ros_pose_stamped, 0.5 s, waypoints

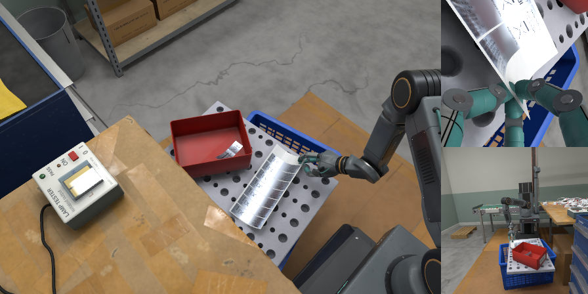R 515 -177 437, 74 18 -65, 52 -77 38, 0, tips 0 -7 145, 7 4 146, -6 2 146. Camera 313 415 1470, 38 -34 -86, -68 -73 0
pose: {position: {x: 0.5151, y: -0.1773, z: 0.4367}, orientation: {x: 0.843, y: 0.335, z: 0.415, w: 0.060}}
gripper: {position: 0.0000}
thumb: {thumb_x: 0.0000, thumb_y: -0.0072, thumb_z: 0.1455}
index: {index_x: 0.0069, index_y: 0.0039, index_z: 0.1463}
middle: {middle_x: -0.0057, middle_y: 0.0025, middle_z: 0.1456}

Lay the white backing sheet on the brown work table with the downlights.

pose: {position: {x: 0.5389, y: -0.1571, z: 0.6318}, orientation: {x: 0.750, y: 0.482, z: 0.452, w: -0.041}}
gripper: {position: 0.0007}
thumb: {thumb_x: 0.0000, thumb_y: 0.0036, thumb_z: 0.1395}
index: {index_x: -0.0093, index_y: -0.0053, index_z: 0.1359}
middle: {middle_x: 0.0093, middle_y: -0.0054, middle_z: 0.1355}
